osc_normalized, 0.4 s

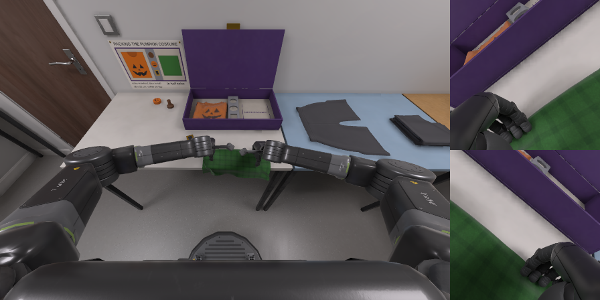R 487 -153 815, 0 0 -100, 100 0 0, 57, tips 15 11 124, 21 83 125, 4 83 125, -12 84 122, -27 86 109. L 509 65 816, 1 -1 -100, -100 0 -1, 38, tips 15 -20 125, 21 -74 126, 4 -73 125, -13 -74 122, -27 -76 109. Base. Head 0 52. Camera 73 -1 1424, 61 0 -80, 0 -100 0

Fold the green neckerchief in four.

[-0.050, -0.001, 0.003, 0.000, 0.000, 0.000, -0.20, 0.000, 0.000, 0.000, 0.000, 0.000, 0.000, -0.008, -0.007, 0.004, 0.000, 0.000, 0.000, 0.000, 0.000, 0.000, -0.050, 0.001, 0.006, 0.000, 0.000, 0.000, 0.19, 0.000, 0.000, 0.000, 0.000, 0.000, 0.000, 0.000, 0.000, 0.000, 0.000, 0.000, 0.000, 0.000, 0.000, 0.000, 0.000, 0.000, 0.000, 0.000, 0.000]
